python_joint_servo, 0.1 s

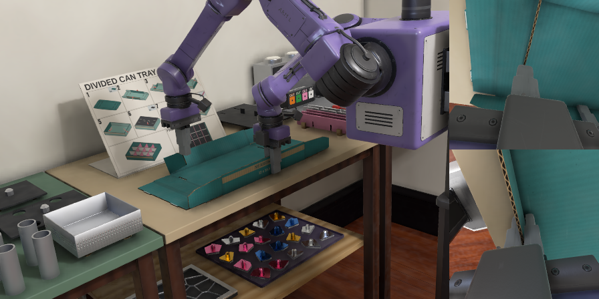R joints 95 -4 70 88 -60 -82 27, 389 114 816, 1 0 -100, 100 -7 1, 6. L joints 138 0 -7 93 21 -53 0, 539 294 897, 0 0 -100, -6 -100 0, 0. Torso joints 706. Base. Camera -491 1124 1335, 69 -65 -32, -71 -70 -9
right.servo_j([1.662, -0.063, 1.216, 1.534, -1.053, -1.440, 0.474])
right.gripper.move(0.006)
left.servo_j([2.415, 0.008, -0.128, 1.628, 0.359, -0.923, -0.002])
left.gripper.move(0.000)
torso.move(0.706)
base.move(0.000, 0.000, 0.000)

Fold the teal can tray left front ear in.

right.servo_j([1.649, -0.068, 1.208, 1.522, -1.061, -1.433, 0.467])
right.gripper.move(0.004)
left.servo_j([2.531, 0.047, -0.173, 1.863, 0.302, -0.788, -0.103])
